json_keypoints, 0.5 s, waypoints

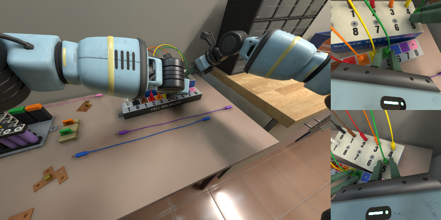R 740 -170 912, 52 48 -71, 68 -73 0, 21. L 647 -83 877, 69 -16 -70, -23 -97 0, 21. Base. Camera 237 -8 1169, 71 -7 -70, -10 -99 0
{"right": {"points": [678.3, -227.4, 997.5, 726.2, -154.8, 912.4, 753.9, -184.4, 912.4]}, "left": {"points": [564.5, -64.0, 961.6, 642.8, -103.2, 877.1, 652.0, -63.8, 877.0]}, "base": [0.0, 0.0, 0.000]}

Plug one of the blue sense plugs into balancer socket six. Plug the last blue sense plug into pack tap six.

{"right": {"points": [637.0, -235.2, 1079.9, 669.6, -178.6, 977.2, 701.3, -203.7, 981.5]}, "left": {"points": [520.0, -15.1, 1067.0, 577.1, -48.0, 964.6, 592.3, -10.7, 969.2]}, "base": [0.0, 0.1, 0.000]}
